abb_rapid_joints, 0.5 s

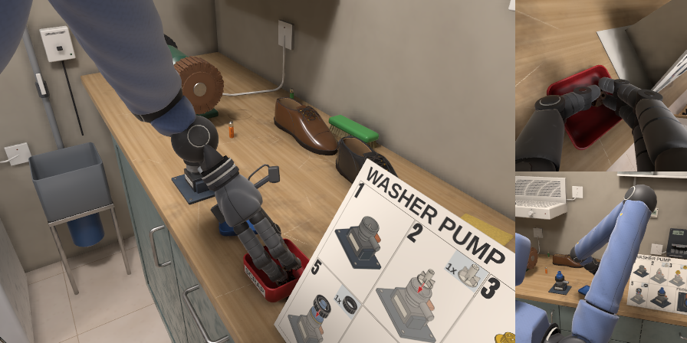R joints 145 15 -140 128 -74 7 -64, 673 -274 42, 33 -54 -77, -51 -79 34, 0, tips 0 -13 176, 15 5 176, -15 13 178. Torso joints 471. Base. Camera 385 -710 559, 40 74 -53, 87 -49 -2
MoveAbsJ [144.9,15.5,-140.2,128.4,-73.7,7.3,-63.6], vmax, fine, tool0;
g_MoveTo 0.0;
Set_thumb [0.0,-12.7,176.2];
Set_index [15.2,5.2,175.7];
Set_middle [-15.2,13.5,178.0];
Set_torso [471.3];
Set_base [0.0,0.0,0.0];

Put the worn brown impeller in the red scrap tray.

g_MoveTo 9.4;
Set_thumb [0.0,-17.1,175.7];
Set_index [15.2,10.4,175.7];
Set_middle [-15.2,19.4,178.3];
